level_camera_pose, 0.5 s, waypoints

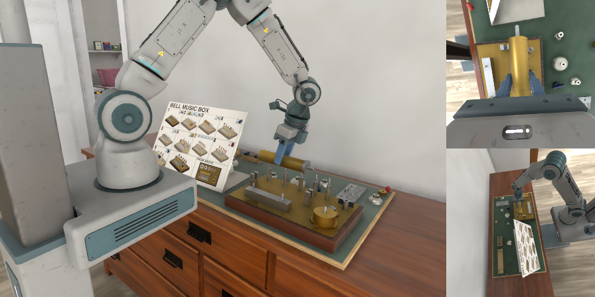R 185 301 824, -20 96 20, 67 -1 74, 37. Base. Camera 462, 0 31 95, 100 0 0
R546575456480596520567499574037 B500500500

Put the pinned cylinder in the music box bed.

R544585446480596520567499574027
